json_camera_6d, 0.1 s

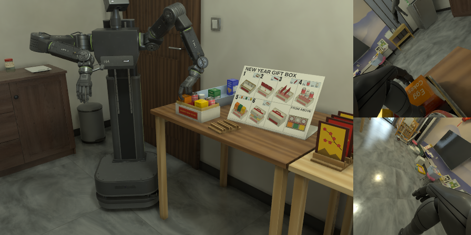R -429 -96 1609, 2 94 35, 4 35 -94, 81, tips 13 -10 103, 18 89 104, 3 90 105, -11 90 102, -24 88 86. L 52 -113 1809, 3 93 38, 76 -26 59, 47, tips 13 -9 104, 20 -69 105, 5 -69 105, -8 -36 47, -18 -35 43. Base. Camera 1386, -2 -94 -35
{"right": {"position": [-0.429, -0.096, 1.609], "rotation": [0.999, -0.033, 0.027, 0.037, 0.349, -0.937], "gripper": 0.081, "thumb": [0.013, -0.010, 0.103], "index": [0.018, 0.089, 0.104], "middle": [0.003, 0.090, 0.105], "ring": [-0.011, 0.090, 0.102], "little": [-0.024, 0.088, 0.086]}, "left": {"position": [0.052, -0.113, 1.809], "rotation": [-0.645, -0.273, 0.713, 0.764, -0.261, 0.590], "gripper": 0.047, "thumb": [0.013, -0.009, 0.104], "index": [0.020, -0.069, 0.105], "middle": [0.005, -0.069, 0.105], "ring": [-0.008, -0.036, 0.047], "little": [-0.018, -0.035, 0.043]}, "base": [0.000, 0.000, 0.000]}

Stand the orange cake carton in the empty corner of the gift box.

{"right": {"position": [-0.430, -0.096, 1.609], "rotation": [0.999, -0.032, 0.027, 0.037, 0.349, -0.936], "gripper": 0.081, "thumb": [0.013, -0.010, 0.103], "index": [0.018, 0.089, 0.104], "middle": [0.003, 0.090, 0.105], "ring": [-0.011, 0.090, 0.102], "little": [-0.024, 0.088, 0.086]}, "left": {"position": [0.052, -0.111, 1.810], "rotation": [-0.645, -0.271, 0.715, 0.764, -0.262, 0.590], "gripper": 0.049, "thumb": [0.012, -0.008, 0.104], "index": [0.020, -0.069, 0.105], "middle": [0.005, -0.070, 0.105], "ring": [-0.008, -0.034, 0.047], "little": [-0.018, -0.034, 0.044]}, "base": [0.000, 0.000, 0.000]}
